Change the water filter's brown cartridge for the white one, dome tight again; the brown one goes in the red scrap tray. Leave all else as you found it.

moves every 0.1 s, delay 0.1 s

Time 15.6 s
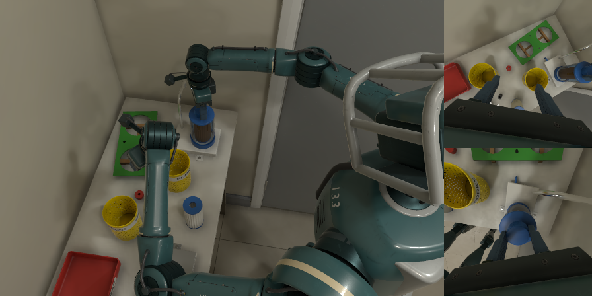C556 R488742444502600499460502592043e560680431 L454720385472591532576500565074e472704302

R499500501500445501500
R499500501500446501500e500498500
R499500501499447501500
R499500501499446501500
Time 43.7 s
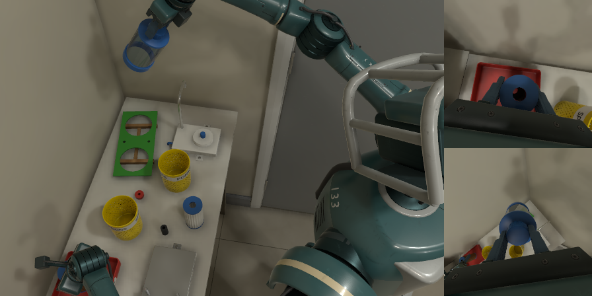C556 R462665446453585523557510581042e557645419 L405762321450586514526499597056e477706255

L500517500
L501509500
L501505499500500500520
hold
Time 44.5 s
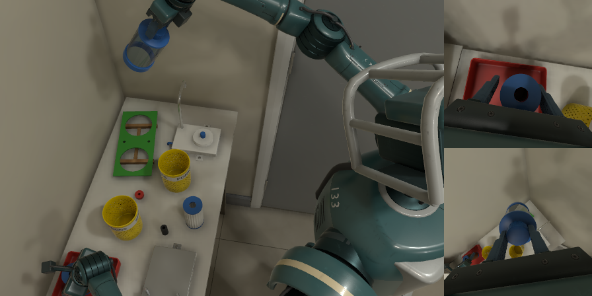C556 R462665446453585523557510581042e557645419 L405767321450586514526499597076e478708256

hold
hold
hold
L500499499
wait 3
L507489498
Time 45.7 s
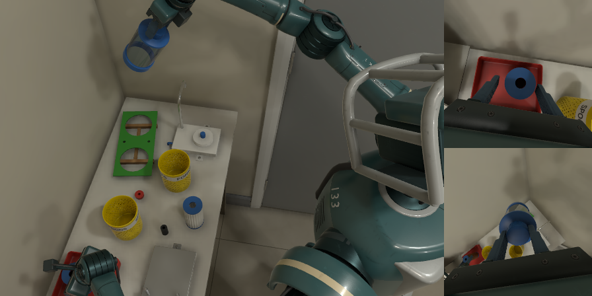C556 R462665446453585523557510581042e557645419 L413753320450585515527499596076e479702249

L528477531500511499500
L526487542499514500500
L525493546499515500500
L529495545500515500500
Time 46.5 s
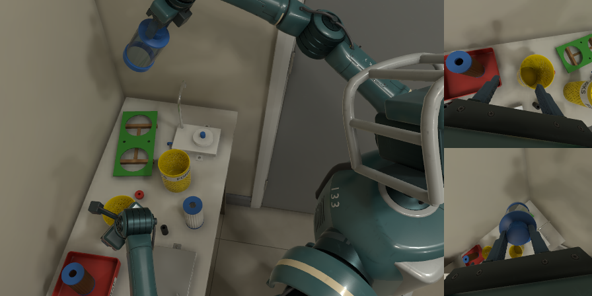C556 R462665446453585523557510581042e557645419 L442745351460586532563500578076e476707260

L551498506500510500500
L551498503500509500500
L551498503500508500500
L552499503500508500500
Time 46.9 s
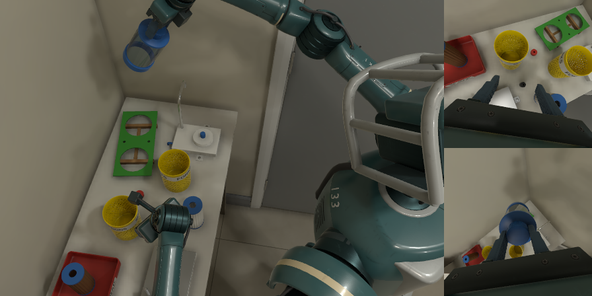C556 R462665446453585523557510581042e557645419 L465744353465586538573500568076e478710259

L552499503500508500500
L550498503500508500500
L547499503499508500500
L537499502499506500500
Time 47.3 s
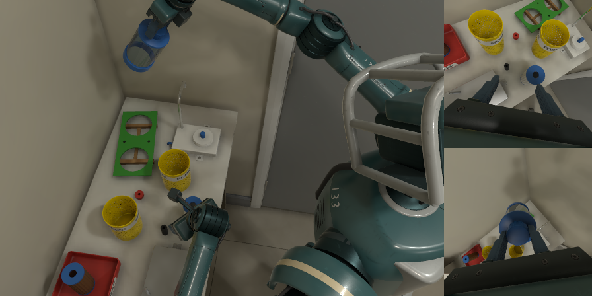C556 R462665446453585523557510581042e557645419 L485743354469586541580500560076e479715264

L525499501500504499500
L513499501
L504500500500501500500
hold
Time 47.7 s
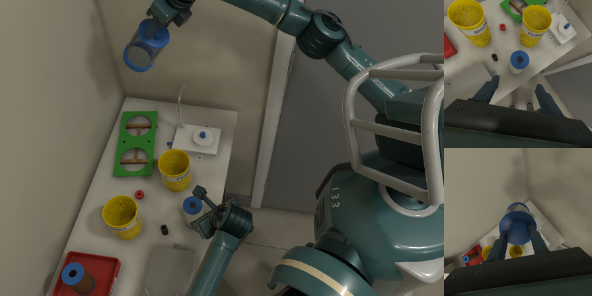C556 R462665446453585523557510581042e557645419 L494743355471586543583500556076e480717267

hold
hold
hold
L494505508
L487511517
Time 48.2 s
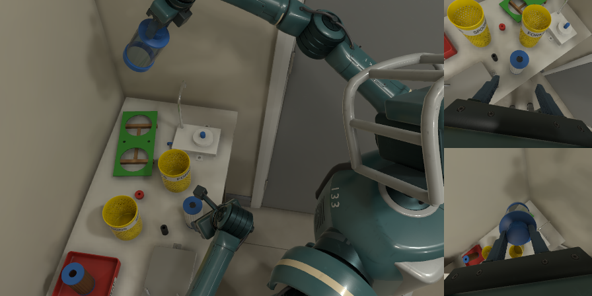C556 R462665446453585523557510581042e557645419 L493744356471586542583500556076e480717267

L483515524
L482516526500499499500
L485514521
L489510515
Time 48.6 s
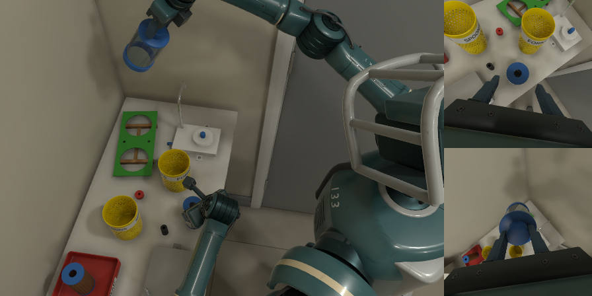C556 R462665447453585523557510581042e557645419 L486751366472586542583499556076e480720274

L494504507500500500500
L498501502
hold
hold
L498510503
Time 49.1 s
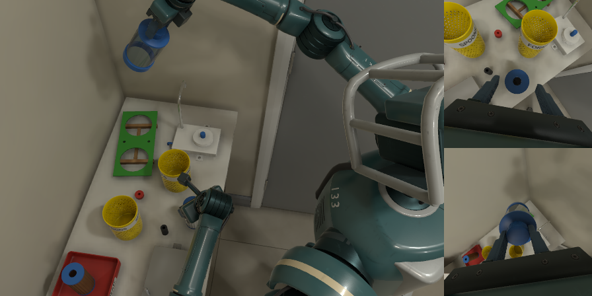C556 R462665446453585523557510581042e557645419 L484752368472586542583500556076e480720275

L495520507
L494526508
L494527507
L496524506e503504502
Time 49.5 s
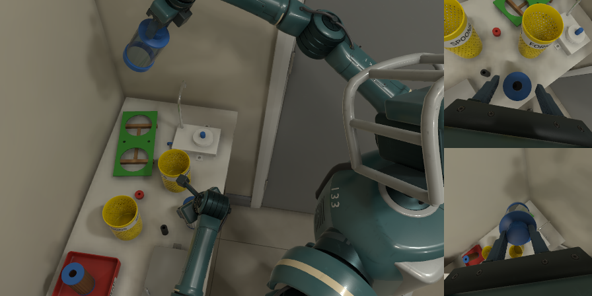C556 R462665447453585523557510581042e557645419 L482761370472586542583500556076e482723276

L497518504
L498510502
hold
hold
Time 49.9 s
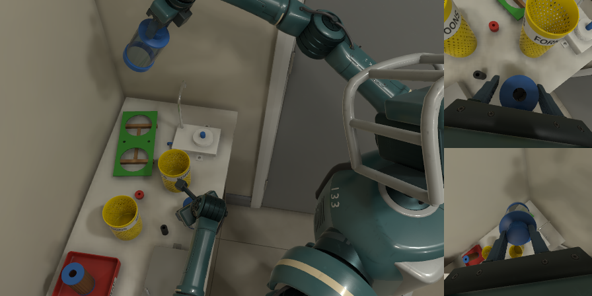C556 R462665446453585523557510581042e557645419 L481767372472586542583499556076e483724276

L501500500500500500473
L500500500
hold
hold
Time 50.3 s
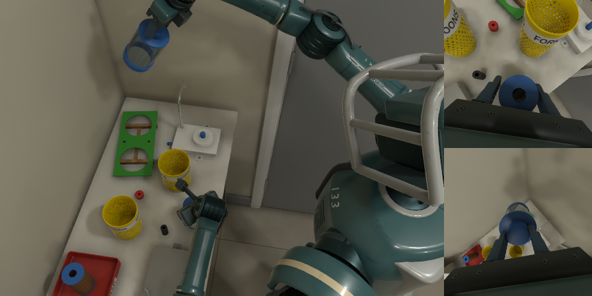C556 R462665446453585523557510581042e557645419 L481767372472586542583499556056e483724276

hold
hold
L500499500500500500492
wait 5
L501489499
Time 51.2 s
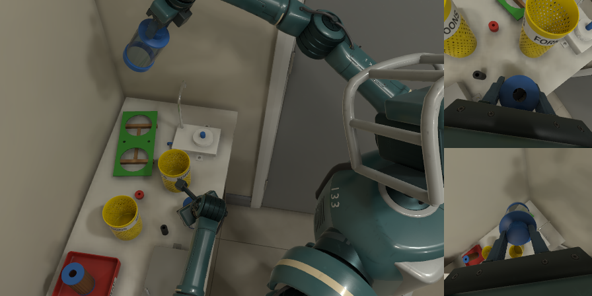C556 R462665446453585523557510581042e557645419 L481767372472586542583499556056e483724276

L501476499
L500465500
L500458500
L501453500
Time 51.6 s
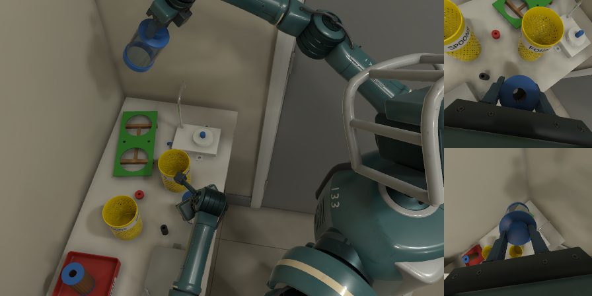C556 R462665446453585523557510581042e557645419 L481753372472586542583499556056e480720278

L501450503
L502453515500502500500
L502461528500503500500
R500500500500500501500 L503476540500504500500
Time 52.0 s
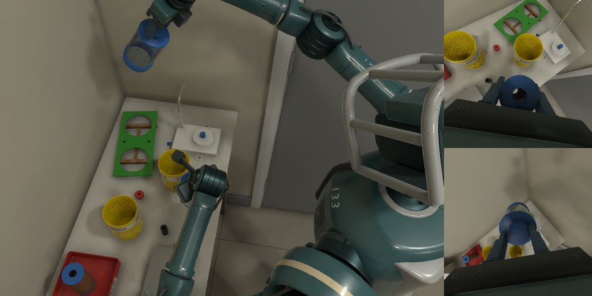C556 R462665446453585523557510581042e557645419 L481733378473586542584500555056e475714290

L504489548500506501500
L504496552501506501500
L504499553501506500500
R500499500 L504500553501506500500
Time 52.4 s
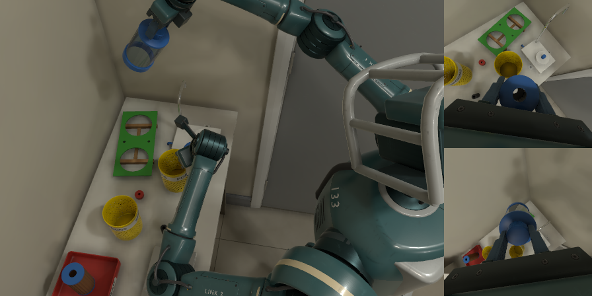C556 R462665446453585523557510581042e557645420 L483731400476586545588500547056e478710309

L504500553501506501500
L505500553501506501500
L505500553501506500500
L504501553501506500500
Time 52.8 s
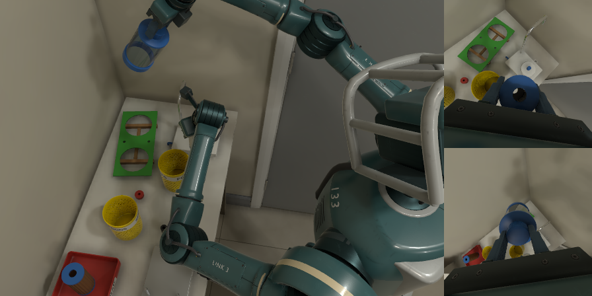C556 R462665446453585523557510581042e557645420 L484731424480586547592500539056e484704328

L504505551501505500500
L503514544501505501500
L502523534501504501500
L501531522
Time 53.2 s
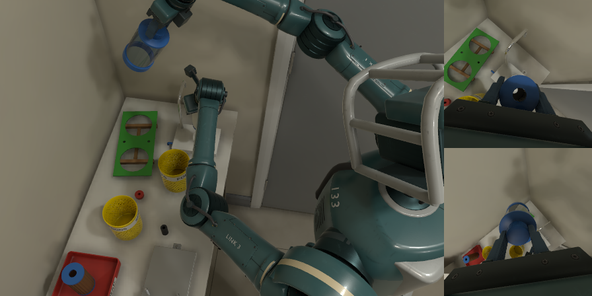C556 R462665447453585523557510581042e557645420 L486736443483586548595500532056e496698342

L500535512501501500500
L499533504
L499525500
L500513500
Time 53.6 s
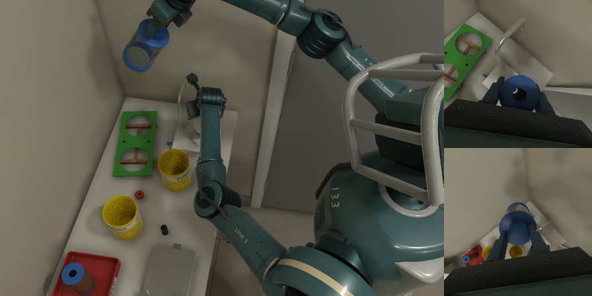C556 R462665446453585523557510581042e557645420 L486749446484586549595500532056e501701345

hold
L500500500
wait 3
L499504500
L499507500
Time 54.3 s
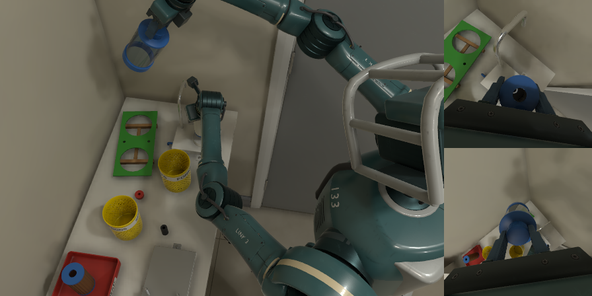C556 R462665446453585523557510581042e557645420 L485751446484586549595500532056e501701345

L500508500
L500507500
L500506500
L500506500
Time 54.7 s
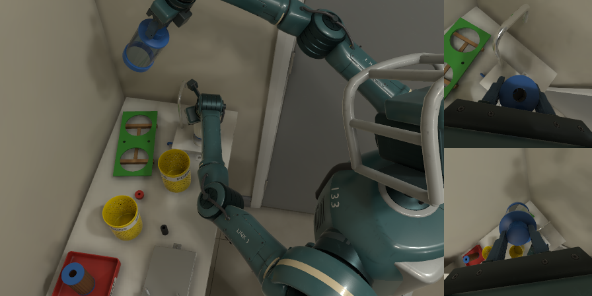C556 R462665446453585523557510581042e557645420 L485754446484586549595500532056e502702345

hold
hold
hold
L500503500
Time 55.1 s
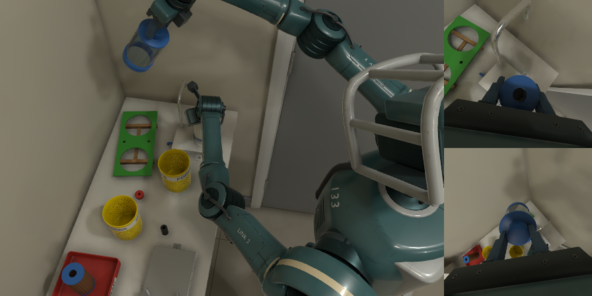C556 R462665446453585523557510581042e557645420 L485755446484586549595500532056e502703345

L500507500
L500508500
L500506500
L500504500
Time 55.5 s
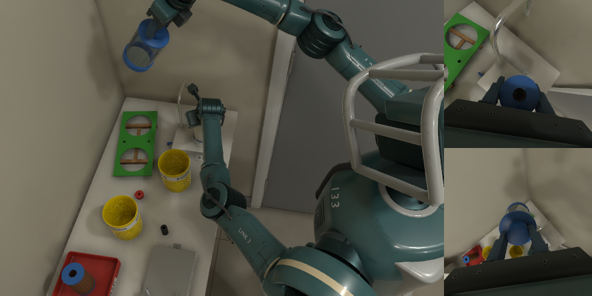C556 R462665446453585523557510581042e557645420 L485758446484586549595500532056e504703345

L500502500500500500521e500498500
L500502500e498497500
hold
hold
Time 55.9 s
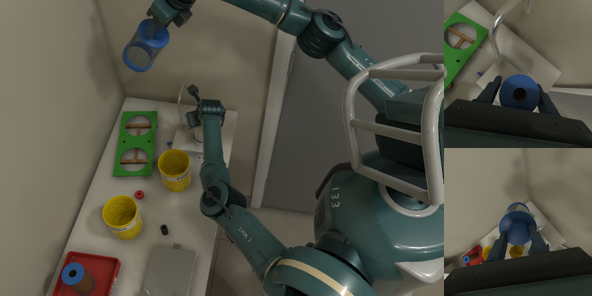C556 R462665447453585523557510581042e557645420 L485759446484586549595500532076e503703346

hold
hold
hold
L502488493
L504475485
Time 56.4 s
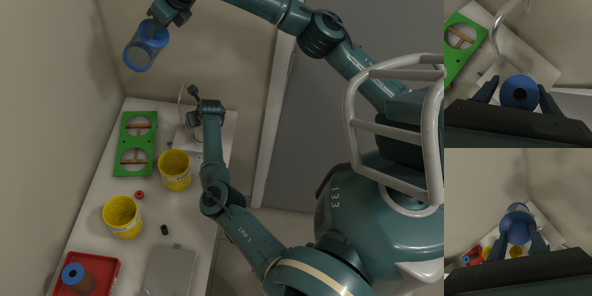C556 R462665447453585523557510581042e557645420 L486757445484586549595500531077e501703344

L504465477
L502460472500499500500
L494462466499496500500
R502501500500499499500 L484468461498493499500
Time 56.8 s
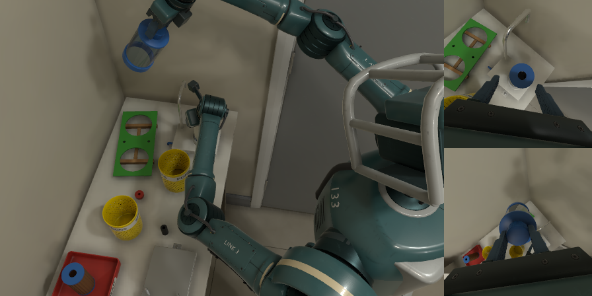C556 R462665446453585523557510581042e557645420 L486741433482586549594500534077e488703333

R507508499499498496500 L476475459498492498500
R513517499498496492500 L471479457498491498500
R520525499496494488500 L470482457497490498500
R524530498495493485500 L469482457497490498500e483497471
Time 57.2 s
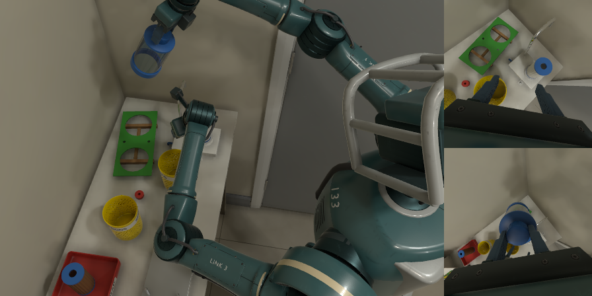C556 R468672446462591517553507584042e558647422 L475732415478587543589499546077e478701319

R526532498495493484500 L470482457497490498500
R526533498495493484500 L470482457497490499500
R526532498495492484500 L471482458497491499500
R527532498495492484500e501511506 L473483461497491498500
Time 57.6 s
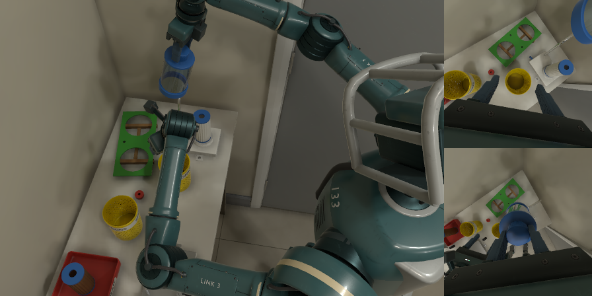C556 R479686445484598506544502590042e558653426 L462724396474589537581500558077e471699306

R525534498495493485500e502512506 L478487469498493499500
R521537499496494488500e501514507 L485491479499495500500
R513541500497497492500 L492495489
R505542500
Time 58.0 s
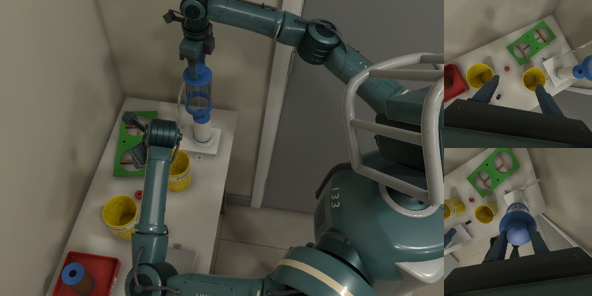C556 R488703444501600499537500593042e560660429 L455719386472590533576500565077e469697299

R500543500 L500500500499500500500
R499543500
R500543500
R500541499
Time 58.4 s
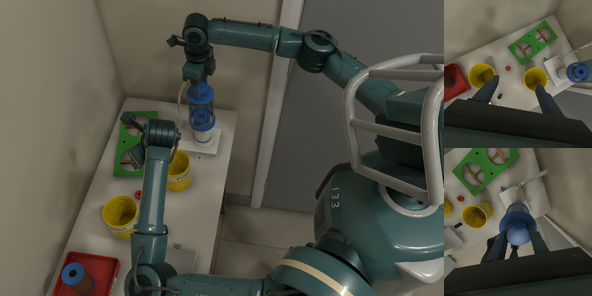C556 R488722444502600499537500593042e561670432 L455719386472591532576500565077e469697299

R500534500
R499525500
R500513500
hold
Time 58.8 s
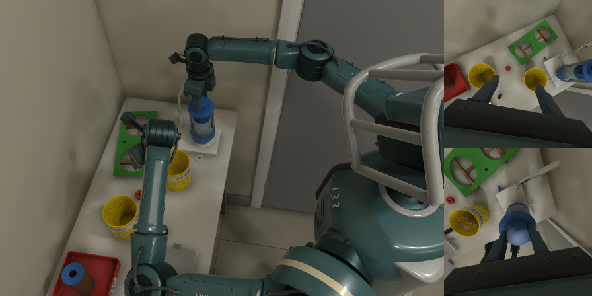C556 R488734444502600499537500593042e561676432 L455719386472591532576500565077e469697299

hold
hold
hold
R500505500
R500510501e498503499
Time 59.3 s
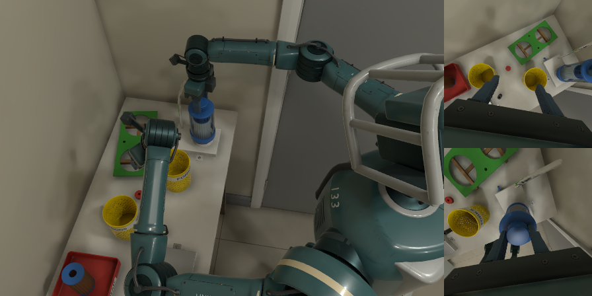C556 R488735444502600499537500593042e561676432 L455719386472591532576500565077e469697299

R500511500e498503499
R499509500e499503499
R500509500e498505499
R500508500e498504499 L500499500
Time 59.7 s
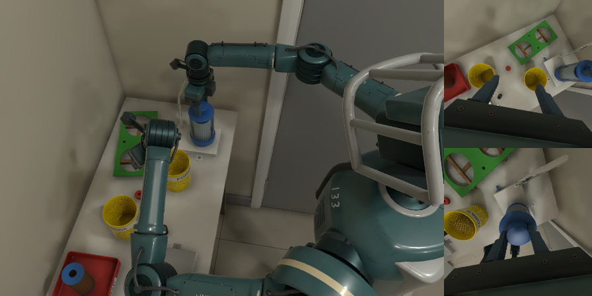C556 R488739444502600499537500593042e561678431 L455720386472591532576500565077e469697299

Re501500500
hold
hold
hold
R499500501500522500500
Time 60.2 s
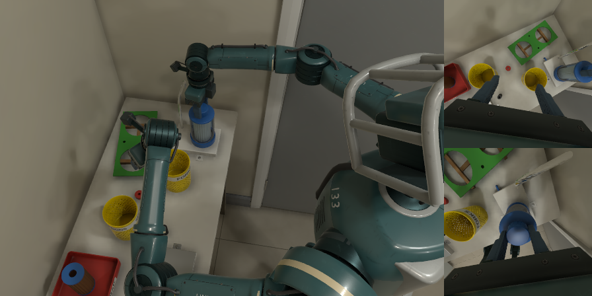C556 R488740444502600499537500593042e561678431 L455719386472591532576500565077e469697299

R499500501501545500500
R499500501501554500500
R499500501501555499500
R499500501501555499500e500497499
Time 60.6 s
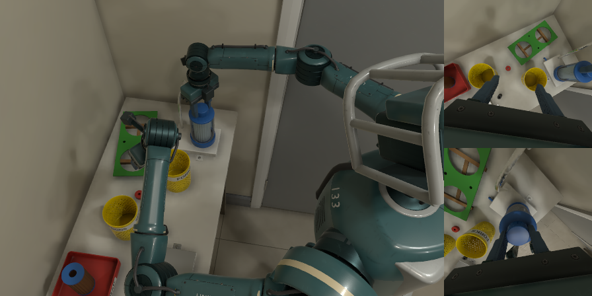C556 R488740444502600499585499553042e561679431 L455719386472591532576500565077e469697299

R500500501501554499500
R500500501501555499500
R500500501501555498500
R500500501501555498500
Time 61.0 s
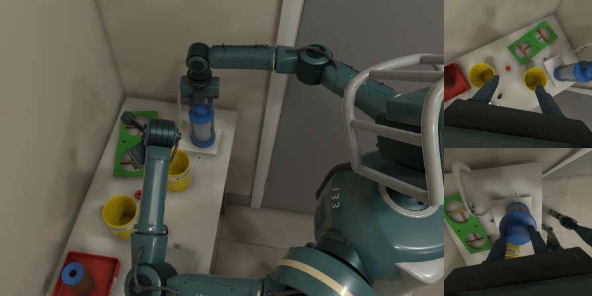C556 R488740444501600499597499474042e561679432 L455719386472591532576500565077e469697300

R500500501501555498500e495498497
R500500501500555498500
R500500501500555498500
R500500501500555498500e497500497
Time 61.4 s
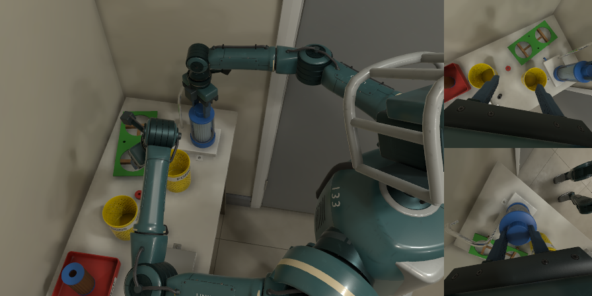C556 R488740444501600500547499412042e561679431 L455719386472591532576500565077e469696299

R500500501500555499500
R500500500500555499500
R500500500500555499500e500497499
R500500500500555500500
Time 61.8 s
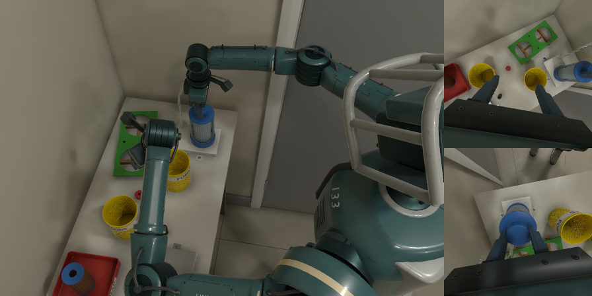C556 R488741444502600499458500409042e561679431 L455719386472591532576500565077e469697299

R500500500500554500500
R500499500501554499500
R500499500501554499500
R500499500501554499500e498498499
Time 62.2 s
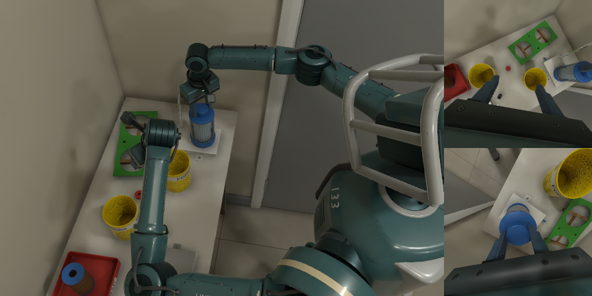C556 R488741444501600499409501459042e561680431 L455719386472591532576500565077e469697300

R500499500501554499500
R500499500501554498500
R500499500501555498500
R500499500500555498500e497497498
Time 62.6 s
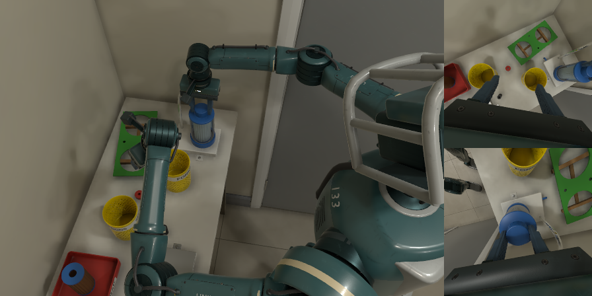C556 R488741444501600499408501539042e561680432 L455719386472591532576500565077e469697299

R500499500500554499500
R499499500500554499500
R499499500500551499500
R499499500500532499500
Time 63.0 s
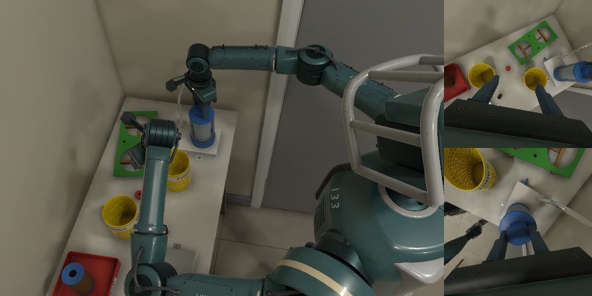C556 R488741444501600500465501594042e561680432 L455719386472591532576500565077e469697300

hold
hold
hold
R499500500499498500512
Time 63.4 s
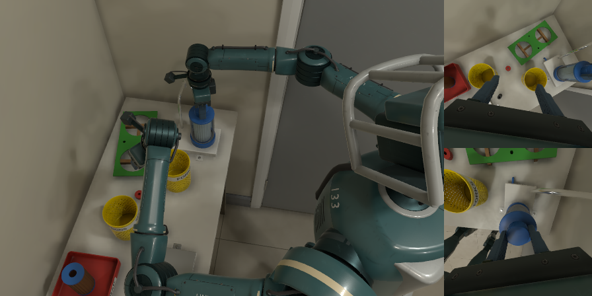C556 R488741444502600500483500599042e561680431 L455719386472591532576500565077e469697300

R499500500499493500500
R499500500499474500500
R499500500499455500500e500496499
R499500500499447500500
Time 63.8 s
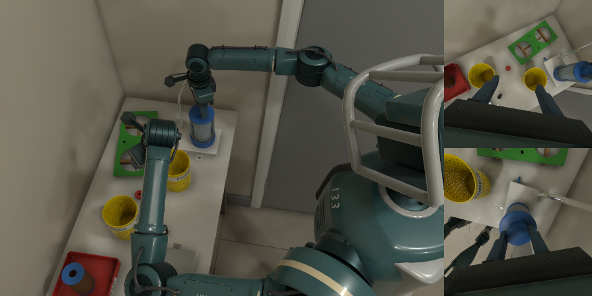C556 R488741444502600500449501586047e561679431 L455719386472591532576500565077e469697300

R500500500499445500500
R501500500499445500500
R501500500499446500500
R500500500499446500500e500497499
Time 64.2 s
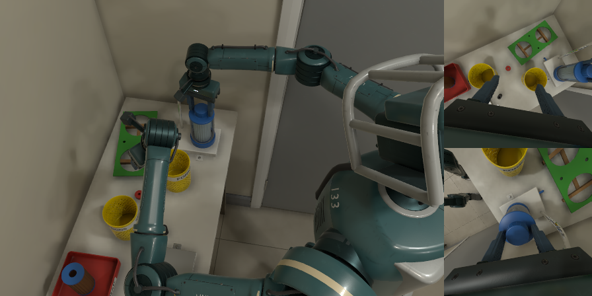C556 R488741444502600499402502521054e561680431 L455719386472591532576500565077e469697300

R499500500499446500500
R500500500500446500500
R500501499500445501500
R500500500499445501500
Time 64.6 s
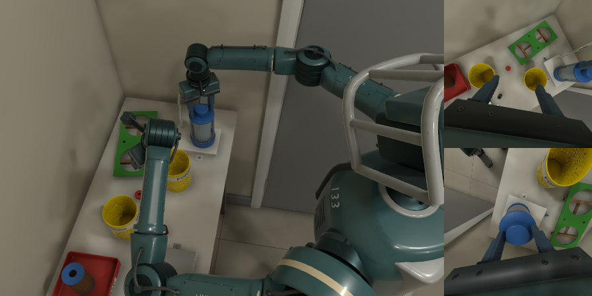C556 R488741444502600499418501443054e561679431 L455719386472591532576500565077e469697299

R500500500499446500500e500497499
R500500500500446500500
R500500500500446500500
R500500500499446500500
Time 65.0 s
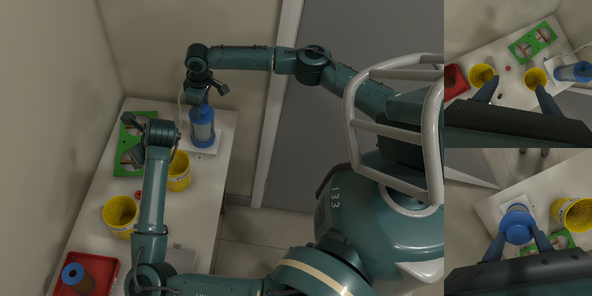C556 R488741444502600499486500401054e561679431 L455719386472591532576500565077e469697299

R500500500499446501500
R500500500500446501500e500499501
R500500500500446500500
R500500500500445500500
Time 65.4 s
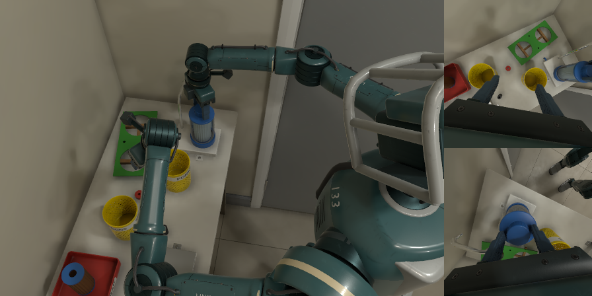C556 R488741444502600499570498429054e560679431 L455719386472591532576500565077e469696299

R500501500499445501500e500500501
R500500500499446501500
R500500500500449500460
R500500500500466500460
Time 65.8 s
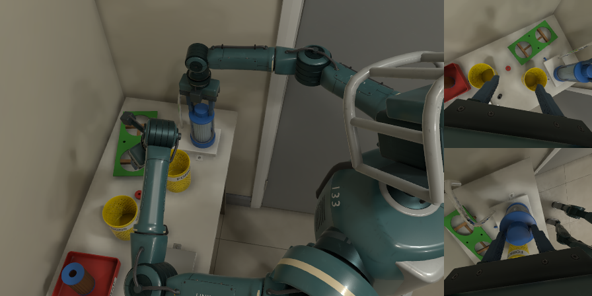C556 R488741444502600499600498491051e561679431 L455719386472591532576500565077e469696299

R500500500500490500460
R500500501500519500460e500496501
R500500501500543500490
R500500501501553500490
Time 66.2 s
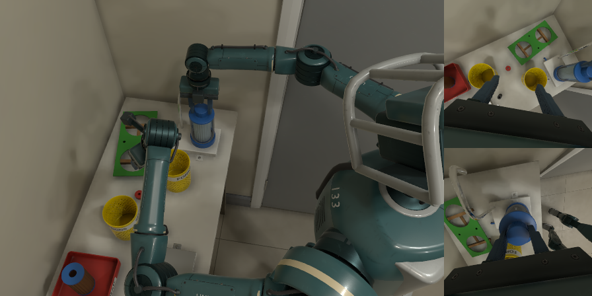C556 R488741444502600499592498461042e561679431 L455719386472591532576500565077e469697300

R500500500501555499490
R500500500501556499500
R500500500501555499500e499498499
R500500500501555499500
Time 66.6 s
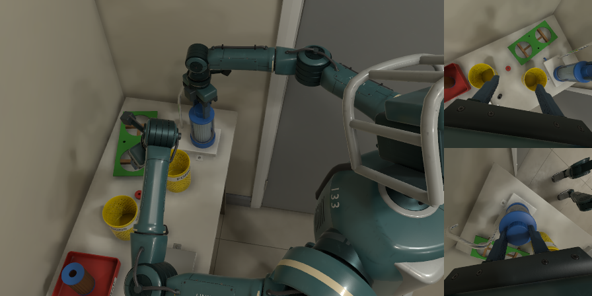C556 R488741444502600499543498410042e561679431 L455719386472591532576500565077e469697300

R500500500501555499500
R500500500501555499500
R500500500501555499500e498500499
R500500500501555499500
